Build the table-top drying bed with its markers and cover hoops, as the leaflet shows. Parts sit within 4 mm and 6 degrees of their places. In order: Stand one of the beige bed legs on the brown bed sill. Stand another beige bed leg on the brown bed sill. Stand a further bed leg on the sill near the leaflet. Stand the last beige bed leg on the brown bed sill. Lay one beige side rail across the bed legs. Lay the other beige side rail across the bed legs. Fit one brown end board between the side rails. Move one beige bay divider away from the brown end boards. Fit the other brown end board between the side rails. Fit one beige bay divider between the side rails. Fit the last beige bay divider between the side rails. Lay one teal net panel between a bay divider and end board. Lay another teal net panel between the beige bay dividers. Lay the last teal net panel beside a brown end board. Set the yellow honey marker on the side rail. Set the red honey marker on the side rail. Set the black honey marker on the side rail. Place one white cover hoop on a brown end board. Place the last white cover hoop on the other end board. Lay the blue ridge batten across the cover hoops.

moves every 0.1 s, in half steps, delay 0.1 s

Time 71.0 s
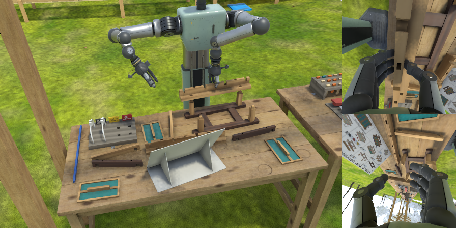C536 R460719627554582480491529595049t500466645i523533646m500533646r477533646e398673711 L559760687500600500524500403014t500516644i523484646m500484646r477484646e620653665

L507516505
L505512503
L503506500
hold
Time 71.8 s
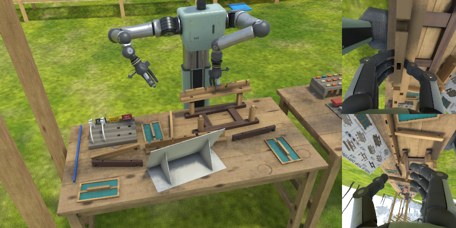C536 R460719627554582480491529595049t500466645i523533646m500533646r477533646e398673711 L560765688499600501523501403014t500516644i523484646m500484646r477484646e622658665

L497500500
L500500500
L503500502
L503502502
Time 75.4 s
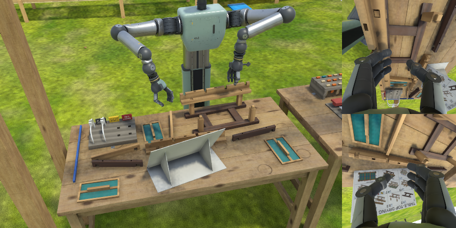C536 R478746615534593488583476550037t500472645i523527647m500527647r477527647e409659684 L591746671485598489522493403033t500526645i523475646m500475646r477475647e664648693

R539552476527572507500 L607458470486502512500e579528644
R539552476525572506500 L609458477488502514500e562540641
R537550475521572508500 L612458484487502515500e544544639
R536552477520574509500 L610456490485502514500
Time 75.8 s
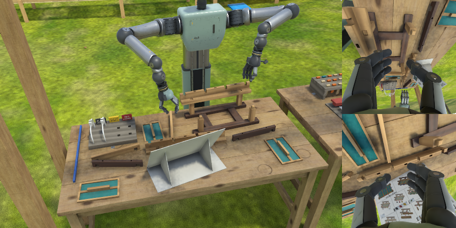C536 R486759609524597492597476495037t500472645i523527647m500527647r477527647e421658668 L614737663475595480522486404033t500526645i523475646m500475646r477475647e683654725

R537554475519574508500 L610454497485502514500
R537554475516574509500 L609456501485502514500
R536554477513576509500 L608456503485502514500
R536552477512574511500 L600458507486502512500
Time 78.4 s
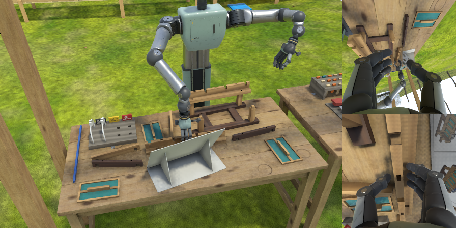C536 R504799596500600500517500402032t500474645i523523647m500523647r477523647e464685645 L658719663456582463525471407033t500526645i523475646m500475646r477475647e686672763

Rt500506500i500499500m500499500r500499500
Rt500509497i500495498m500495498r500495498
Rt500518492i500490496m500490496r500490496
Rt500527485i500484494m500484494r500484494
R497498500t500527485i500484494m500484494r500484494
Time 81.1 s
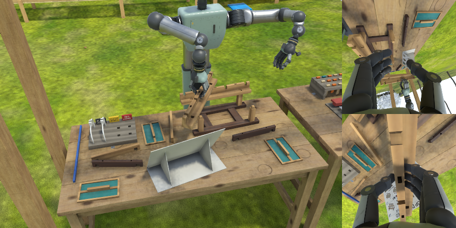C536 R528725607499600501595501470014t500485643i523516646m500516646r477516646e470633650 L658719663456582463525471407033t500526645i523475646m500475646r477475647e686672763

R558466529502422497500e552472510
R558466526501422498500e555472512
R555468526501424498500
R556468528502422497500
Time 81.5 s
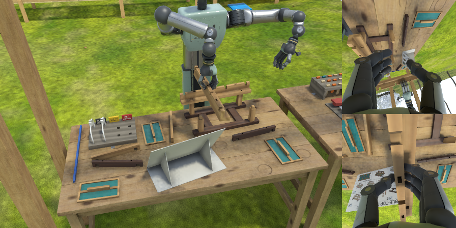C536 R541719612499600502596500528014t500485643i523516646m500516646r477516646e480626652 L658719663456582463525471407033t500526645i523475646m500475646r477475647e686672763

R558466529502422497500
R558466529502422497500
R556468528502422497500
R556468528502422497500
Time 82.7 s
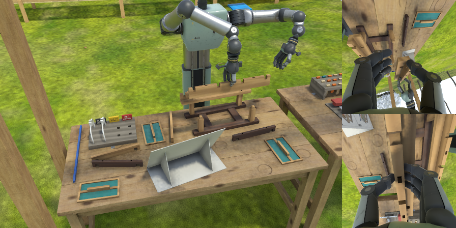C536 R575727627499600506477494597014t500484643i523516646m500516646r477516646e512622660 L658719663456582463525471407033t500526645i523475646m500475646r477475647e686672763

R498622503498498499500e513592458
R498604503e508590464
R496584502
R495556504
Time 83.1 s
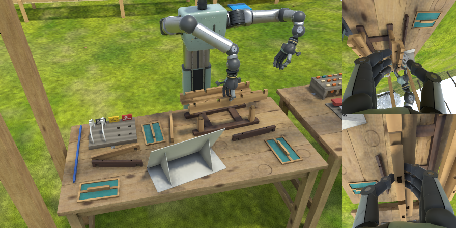C536 R575752627499600505476494597014t500484643i523516646m500516646r477516646e514640651 L658719663456582463525471407033t500526645i523475646m500475646r477475647e686672763

R498532503e507534493
R498510503e508524496
R496500502
hold
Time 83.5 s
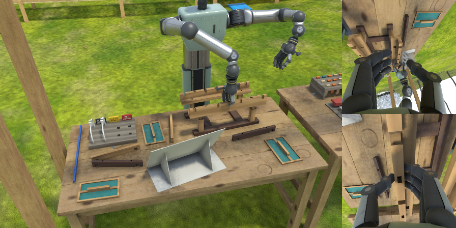C536 R575759627499600505476495597014t500484643i523516646m500516646r477516646e515648649 L658719663456582463525471407033t500526645i523475646m500475646r477475647e686672763

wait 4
R498494503
hold
R498494503
hold
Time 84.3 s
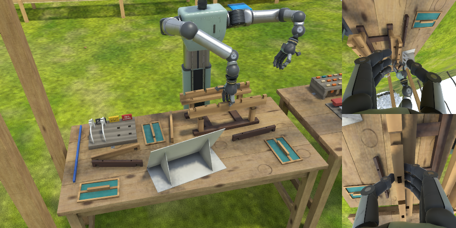C536 R575759627499600505476495597014t500484643i523516646m500516646r477516646e514648649 L658719663456582463525471407033t500526645i523475646m500475646r477475647e686672763

hold
R500504503503500502500
R504514505506500502500
R504518505e514536498
R502516501
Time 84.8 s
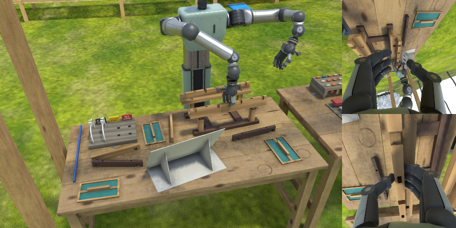C536 R576762627498600508476492597014t500484643i523516646m500516646r477516646e516650649 L658719663456582463525471407033t500526645i523475646m500475646r477475647e686672763

R498508499
R497502500
R498498503t500524489i500483492
R498498506
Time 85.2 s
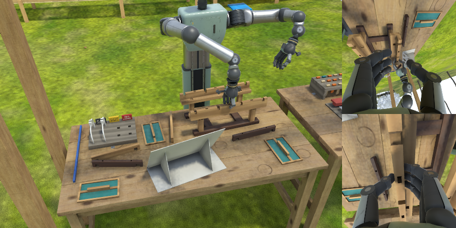C536 R576765627498600508476492597014t500484643i523516646m500516646r477516646e517654648 L658719663456582463525471407033t500526645i523475646m500475646r477475647e686672763

R498498506
R495498507
R493498503
R494498498
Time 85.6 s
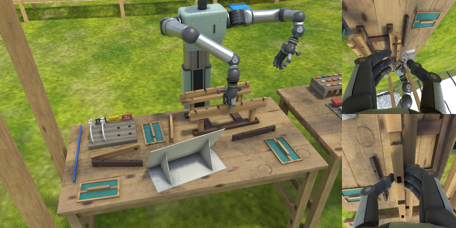C536 R576765628498600508476492597014t500484644i523515646m500515646r477515646e517655648 L658719663456582463525471407033t500526645i523475646m500475646r477475647e686672763

R496498499502500501500
R499500502
R500506503
R499510502
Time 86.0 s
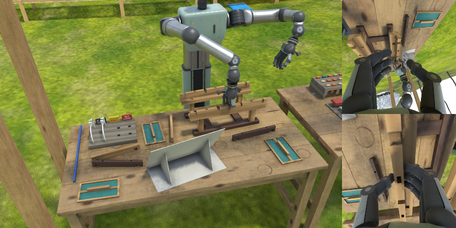C536 R576766627498600508476491597014t500484644i523515646m500515646r477515646e517655648 L658719663456582463525471407033t500526645i523475646m500475646r477475647e686672763

R498510503
R498506503e500516497
R498500503
hold
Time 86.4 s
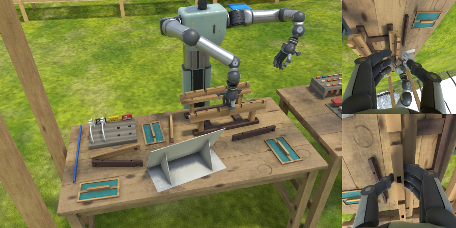C536 R576769627498600508476491597014t500484644i523515646m500515646r477515646e517658648 L658719663456582463525471407033t500526645i523475646m500475646r477475647e686672763

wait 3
R496498502t500513495i500492497m500492497r500492497
Rt500500501i500499500m500499500r500499500
R498496503t500499500i500501500m500501500r500501500
hold
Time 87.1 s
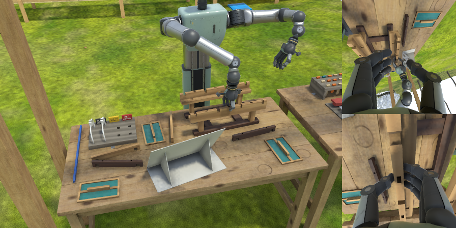C536 R576769627498600508476492597015t500483644i523516646m500516646r477516646e517659648 L658719663456582463525471407033t500526645i523475646m500475646r477475647e686672763

Rt500500499i500501499m500501499r500501499
Rt500499500m500501500r500501500
Rt500497500i500504500m500504500r500504500
Rt500497499m500503500r500503500
R496490502i500502500 L492502497501500498500
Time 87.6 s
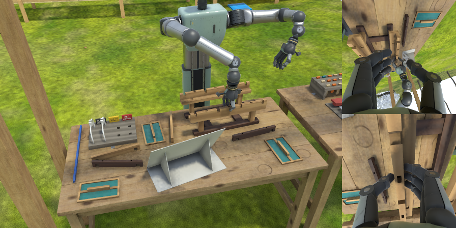C536 R576769627498600508476491597020t500480644i523518646m500518646r477518646e517659648 L658719663456582463525471407033t500526645i523475646m500475646r477475647e686672763

R496472502t500498500i500501500m500502500 L485512487503500495500
R494456501498500499500t500497500i500503500m500503500r500503500 L474526472507498493500
R492446501t500495501i500505500m500504500r500504500 L460542457510498490500
R474448502498500496500i500504501 L449556444512498486500
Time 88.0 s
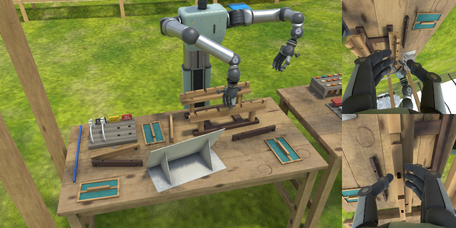C536 R576764628498600508476492597026t500478644i523521646m500521646r477521646e516655648 L655723660458584465524473407033t500526645i523475646m500475646r477475647e686669759

R444456502497500493500 L442564432514496483500e496446387
R411464501496502488500r500502500 L440568429515494482500
R388462499493502483500m500501500 L437568426517494480500
R376460503491502481500 L436570428517496480500
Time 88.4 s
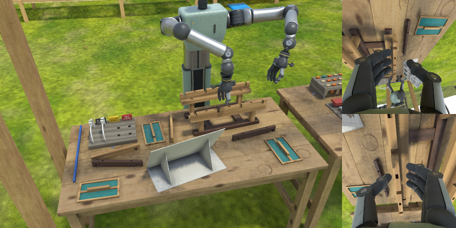C536 R566754627503600505476496597033t500474645i523525647m500524646r477524646e499647645 L644737646469591474524481405033t500526645i523475646m500475646r477475647e686659736

R374458504493502483500e339470516 L436568428515496482500
R376458506493502483500e344474534 L439570430515494482500
R377458504493502483500 L440570429515494482500
R377460504493502483500 L442570430513496482500
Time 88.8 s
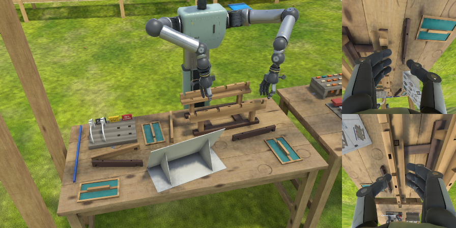C536 R539745627517599498478506597033t500474645i523525647m500525646r477525646e463640648 L630753630483597486525491404033t500526645i523475646m500475646r477475647e673655703

R376458503494502481500 L441574431513496482500
R376458503494502481500 L448582439512496484500
R377460504493504483500 L457590450509498487500
R380460504493504483500 L471592468507498490500
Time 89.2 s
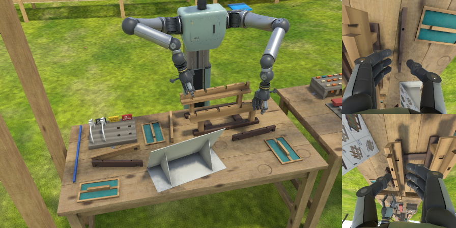C536 R513736627531595492481514597033t500474645i523525647m500525646r477525646e428643666 L618771615495600497527498404033t500526645i523475646m500475646r477475647e651663678

R378458502493502483500 L485584482
R378458502493502483500 L497566493500500497500
R380458504493502483500 L503544500
R387460501493502483500 L503524502
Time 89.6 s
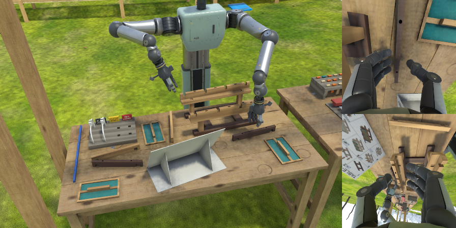C536 R486728627543589486485523596033t500474645i523525647m500525646r477525646e405657692 L614789610500600501528501404033t500526645i523475646m500475646r477475647e636676669

R401466501493502485500 L502508501e489502495
R423474502495502489500
R451482500499502494500
R474488499500502497500
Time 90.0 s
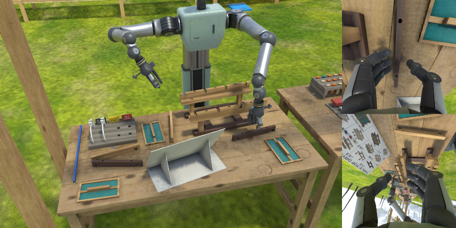C536 R464721627553583480490529595034t500474645i523525647m500525646r477525646e399671709 L614792610500600500528500404033t500526645i523475646m500475646r477475647e634677669

hold
hold
R502498504
hold
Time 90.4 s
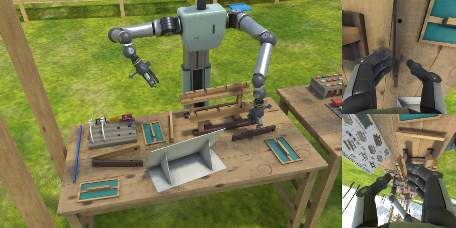C536 R461719626554582480491530595034t500474645i523525647m500525646r477525646e398672710 L614792610500600500528500404033t500526645i523475646m500475646r477475647e635677669

hold
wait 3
R505498503 L505498503
R506498502
hold
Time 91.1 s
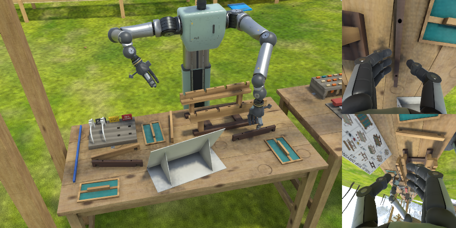C536 R461719627554582480491529595034t500474645i523525647m500525646r477525646e398672710 L614792610500600500528500404033t500526645i523475646m500475646r477475647e635677669

L502500504
R502498504
hold
L499510504
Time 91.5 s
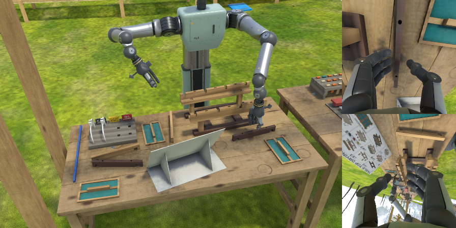C536 R461719627554582480491529595034t500474645i523525647m500525646r477525646e398672710 L614792610500600500528500404033t500526645i523475646m500475646r477475647e635677669

L498526506
L498540506
L498548506t500499500
L500544503t500496500i500504500m500503500r500504500
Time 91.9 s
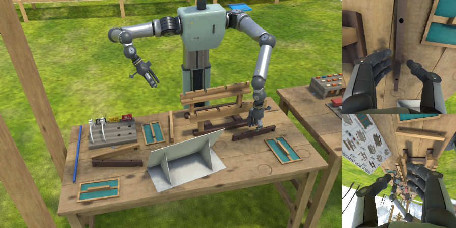C536 R461719627554582480491529595034t500474645i523525647m500525646r477525646e398672710 L614798611500600500528500404033t500526645i523475646m500475646r477475647e633681669

L500534503t500495500i500505500m500504500r500505500
L502518504t500495500m500504500r500505500
Lt500495500i500505500m500504500r500505500
L500500503t500495500i500505500m500504500r500505500
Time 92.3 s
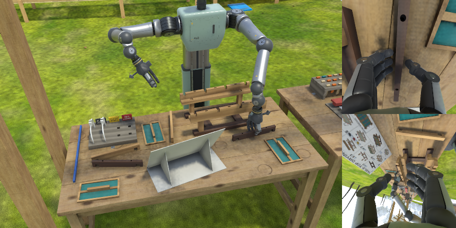C536 R461719627554582480491529595034t500474645i523525647m500525646r477525646e398672710 L614805611500600500528500404026t500522645i523479646m500478646r477479647e630686669

Lt500495500i500505500m500504500r500505500
Lt500495500i500505500m500504500r500505500
Lt500495500i500505500m500504500r500505500
Lt500495500i500505500m500504500r500505500
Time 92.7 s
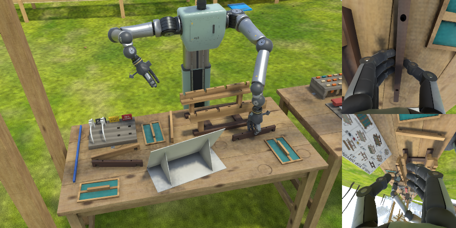C536 R461719627554582480491529595034t500474645i523525647m500525646r477525646e398672710 L614805611500600500528500404017t500517645i523484647m500483646r477485647e630687669

Lt500500499i500499500m500504501r500500499
Lt500500499i500499499m500505500r500500499
Lt500491497i500505498m500503499r500506498
Lt500479491i500512496m500508496r500512496
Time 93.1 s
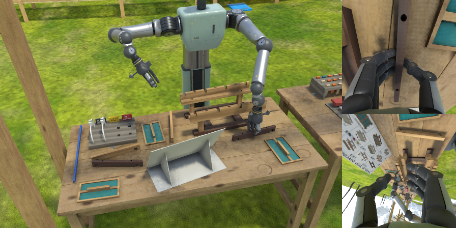C536 R461719627554582480491529595034t500474645i523525647m500525646r477525646e398672710 L614805611500600500528500404013t500517645i523485647m500486647r477486646e630686669

Lt500470484i500517494m500513494r500516494
Lt500470483i500517493m500515493r500517493
L502488504t500471484
L502474504t500472484
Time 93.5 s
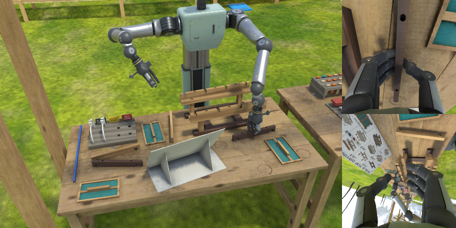C536 R461719627554582480491529595034t500474645i523525647m500525646r477525646e398672710 L613805611500600500528500404010t500514644i523487646m500487646r477487646e630687669

L502452501t500473485m500514494
L500430503502500501500r500516493
L500408503
L502388504
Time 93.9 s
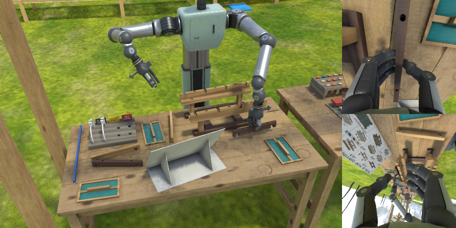C536 R461719627554582480491529595034t500474645i523525647m500525646r477525646e398672710 L614794611500600500528500404010t500514644i523487646m500487646r477487646e634680669

L501374508499502502500
L501372516500508500500
L504376530503520500500
L505384548503534500500
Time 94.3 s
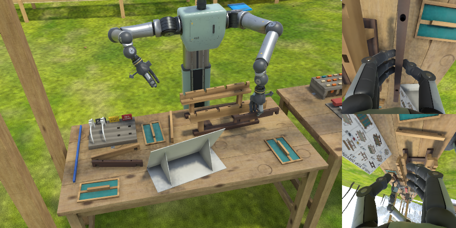C536 R462719627554582480491529595034t500474645i523525647m500525646r477525646e398672710 L614767613500600500524500403010t500514644i523487646m500487646r477487646e643663672

L509396570500552500500
L513414590503566500500
L515432601504574498500
L515444604504578498500
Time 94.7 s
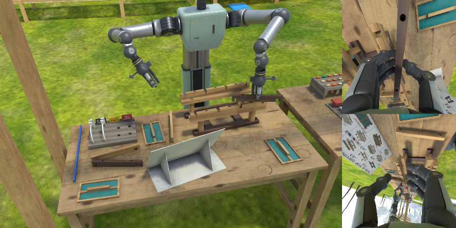C536 R461719627554582480491529595034t500474645i523525647m500525646r477525646e398672710 L616746628501600500483500402010t500514644i523487646m500487646r477487646e653647683

L512452604503578500500
L514456605504578501500e542466566
L514462605506580499500e539470566
L512472604504578498500e536480564
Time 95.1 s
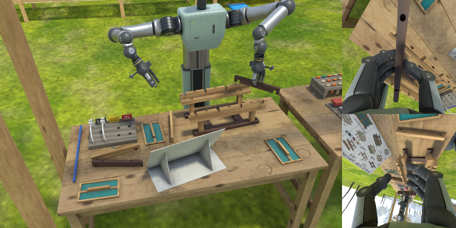C536 R462719627554582480491529595034t500474645i523525647m500525646r477525646e398672710 L619736650502600501431502428010t500514644i523487646m500487646r477487646e664639698

L512500594504572498500
L512538580504562501500
L510568556504542501500t500474486
L505582531503522500500
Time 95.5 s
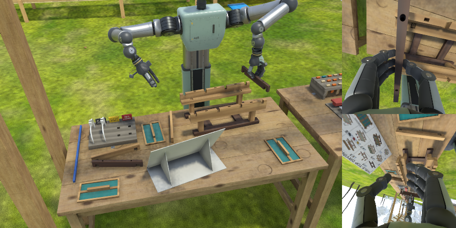C536 R461719627554582480491530595034t500474645i523525647m500525646r477525646e399671710 L621739669504600501405504470010t500514644i523487646m500487646r477487646e672639710

L502570514503510500500
L501546506
L499522504
L499506504
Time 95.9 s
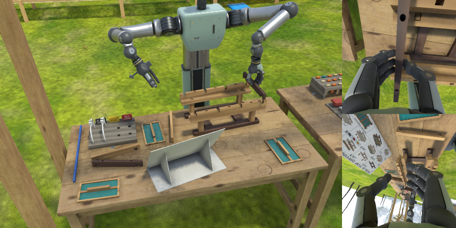C536 R462719626554582480491529595034t500474645i523525647m500525646r477525646e399671710 L622753671504600502403504476010t500514644i523487646m500487646r477487646e673646707

hold
L502498501
hold
hold
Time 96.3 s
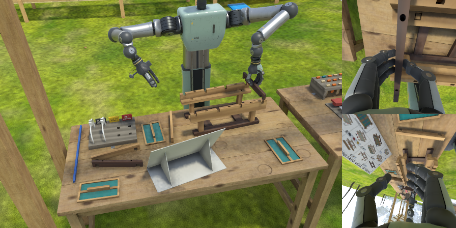C536 R462719627554582480491529595034t500474645i523525647m500525646r477525646e399672710 L621753671504600502403504476010t500514644i523487646m500487646r477487646e673647706

hold
hold
L502506501497500500500
L503516500496500502500
L503520500496500502500e509522504
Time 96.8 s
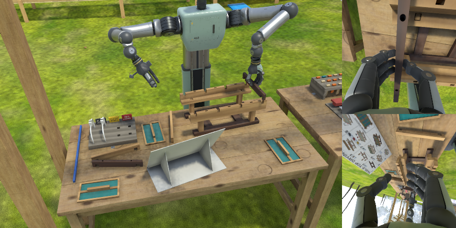C536 R461719627554582480491529595034t500474645i523525647m500525646r477525646e399671710 L621754671504600501403504476010t500514644i523487646m500487646r477487646e673647706

L503516500e507526500
L503510500
L504504501
L503500502
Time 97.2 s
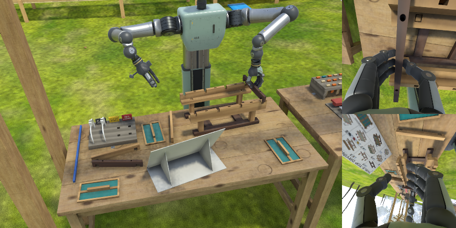C536 R462719627554582480491529595034t500474645i523525647m500525646r477525646e399671710 L622757670503600500403503476010t500514644i523487646m500487646r477487646e675652707

L503500502
L504502505
L500502507
hold
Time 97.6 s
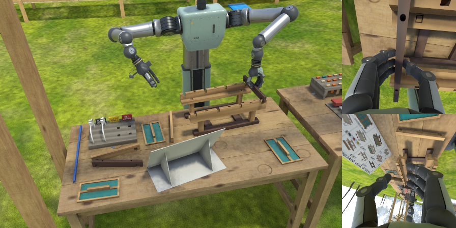C536 R461719627554582480491529595034t500474645i523525647m500525646r477525646e398671710 L622758670503600500403503476010t500514644i523487646m500487646r477487646e675652707

L498500503
L497502500
L498502499t500475487m500514493r500517493
L502502501
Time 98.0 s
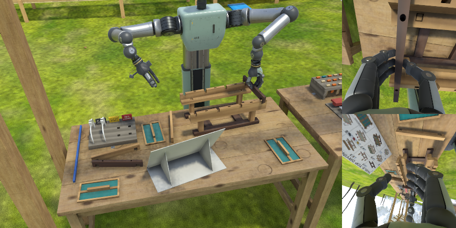C536 R462719627554582480491529595034t500474645i523525647m500525646r477525646e398671710 L622759671503600500403503476010t500514644i523487646m500487646r477487646e675652706

L503502502
L503502502
hold
hold
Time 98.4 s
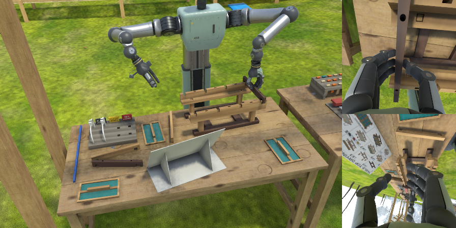C536 R462719627554582480491529595034t500474645i523525647m500525646r477525646e399671710 L622759671503600500403503476010t500514645i523487646m500487646r477487646e675653706

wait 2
L500504503
L500512503
L503514502
L505512503
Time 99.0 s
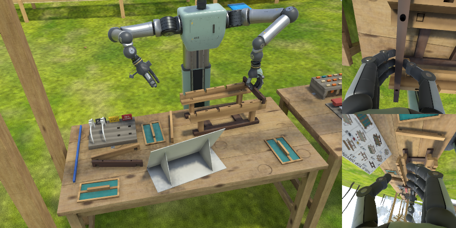C536 R462719627554582480491529595034t500474645i523525647m500525646r477525646e398671710 L622761671503600500403503476010t500514645i523487646m500487646r477487646e674654706

L505508503
L505504503e503512502
L502502504e505516503
L498500506e505516503
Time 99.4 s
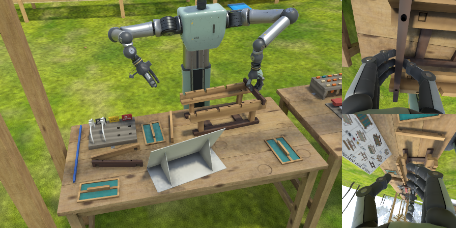C536 R461719627554582480491529595034t500474645i523525647m500525646r477525646e398671710 L623763671503600500403503476010t500514645i523487646m500487646r477487647e675656706

L495502504e501508498
L494502501
L494502498
L498502496t500474487i500517492r500518492
